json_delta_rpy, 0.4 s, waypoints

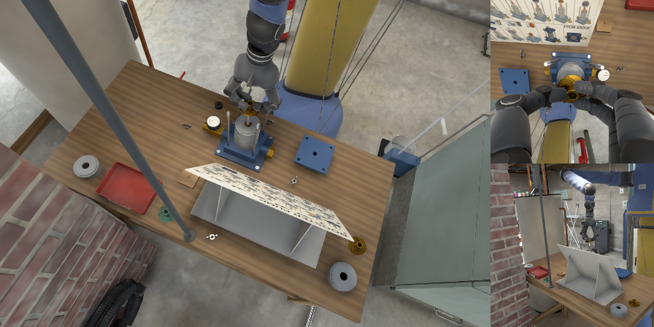R 717 -264 243, 4 -4 -100, -18 -98 3, 9, tips 0 -19 159, 15 11 160, -15 12 160. Base. Camera 1193 -204 900, -42 -4 -91, -23 97 6

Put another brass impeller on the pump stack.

{"arm": {"position": {"x": -0.1, "y": -0.5, "z": -43.0}, "grip": 0.00, "thumb": {"thumb_x": 0.0, "thumb_y": 4.7, "thumb_z": -1.8}, "index": {"index_x": 0.0, "index_y": -3.7, "index_z": -2.0}, "middle": {"middle_x": 0.0, "middle_y": -5.1, "middle_z": -3.0}}, "base": {"forward": 0.1, "left": 0.0, "turn_left": 0.0}}
